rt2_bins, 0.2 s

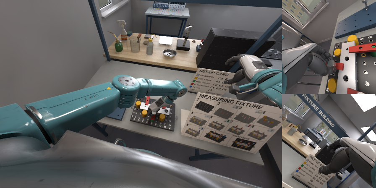R 502 -269 384, 56 0 -83, 83 0 56, 65, tips 15 6 125, 24 87 125, 7 87 126. L 381 5 97, -1 0 -100, 66 -75 -1, 23, tips 16 -27 125, 24 -64 125, 6 -65 125. Base. Head 14 53. Camera 97 18 661, 58 15 -80, 25 -97 0

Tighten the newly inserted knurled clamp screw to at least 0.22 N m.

0 128 128 128 128 128 128 80 128 128 128 128 128 128 128 128 128 128 128 128 128 128 185 190 129 133 129 128 125 128 128 125 129 128 128 128 128 128
